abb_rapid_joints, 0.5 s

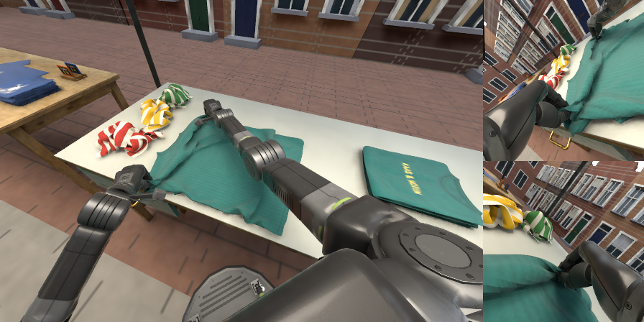R joints 69 0 -5 19 4 -10 1, 837 -198 839, 59 1 -81, 81 2 59, 0, tips 15 39 125, 21 50 126, 4 47 126, -12 47 122, -28 49 110. L joints 28 27 -36 119 4 -70 37, 521 115 837, 37 -6 -93, -91 16 -38, 0, tips 14 -38 125, 22 -51 126, 3 -50 125, -12 -47 122, -28 -49 109. Torso joints 241. Base. Head -25 45. Camera 110 -34 1325, 58 -30 -76, -42 -91 4
T_ROB_R: MoveAbsJ [69.2,0.3,-5.0,19.1,3.5,-10.1,1.1], vmax, fine, tool0;
T_ROB_R: g_MoveTo 0.0;
T_ROB_R: Set_thumb [15.0,38.6,124.8];
T_ROB_R: Set_index [20.7,50.3,125.6];
T_ROB_R: Set_middle [4.0,47.3,125.8];
T_ROB_R: Set_ring [-12.3,46.9,121.9];
T_ROB_R: Set_little [-27.9,48.8,109.6];
T_ROB_L: MoveAbsJ [28.3,26.7,-35.7,119.3,3.9,-70.3,37.1], vmax, fine, tool0;
T_ROB_L: g_MoveTo 0.0;
T_ROB_L: Set_thumb [14.4,-38.4,124.7];
T_ROB_L: Set_index [22.1,-50.6,125.8];
T_ROB_L: Set_middle [3.2,-49.7,124.6];
T_ROB_L: Set_ring [-12.2,-46.8,121.6];
T_ROB_L: Set_little [-27.9,-49.1,109.4];
Set_torso [241.1];
Set_base [0.0,0.0,0.0];
Set_head [-25.0,45.0];

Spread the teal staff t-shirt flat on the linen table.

T_ROB_R: MoveAbsJ [69.9,0.5,-5.5,17.7,4.6,-9.4,0.5], vmax, fine, tool0;
T_ROB_R: g_MoveTo 0.4;
T_ROB_R: Set_thumb [19.0,68.6,110.8];
T_ROB_R: Set_index [18.7,33.3,117.6];
T_ROB_R: Set_middle [5.0,40.3,121.8];
T_ROB_R: Set_ring [-13.2,48.9,121.9];
T_ROB_R: Set_little [-27.9,50.8,109.6];
T_ROB_L: Set_thumb [18.4,-67.4,110.7];
T_ROB_L: Set_index [19.1,-33.6,117.8];
T_ROB_L: Set_middle [4.2,-43.7,121.6];
T_ROB_L: Set_ring [-13.2,-48.8,121.6];
T_ROB_L: Set_little [-27.9,-51.1,109.4];
